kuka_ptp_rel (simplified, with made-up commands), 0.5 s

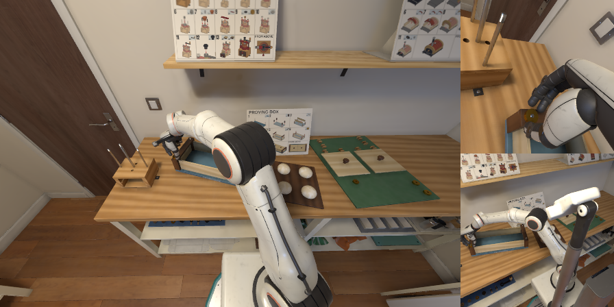R joints -36 32 82 0 34 -23, 636 470 1015, 0 -1 -100, 72 70 -1, 30, tips 21 41 177, 34 92 178, 9 92 178, -14 57 94, -31 55 84. Torso joints 544. Base. Head 0 44. Camera 24 158 1615, 72 0 -70, 0 -100 0

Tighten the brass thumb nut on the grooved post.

PTP_REL {A1 4.95, A2 6.59, A3 -10.52, A4 17.35, A5 19.63, A6 -49.32}
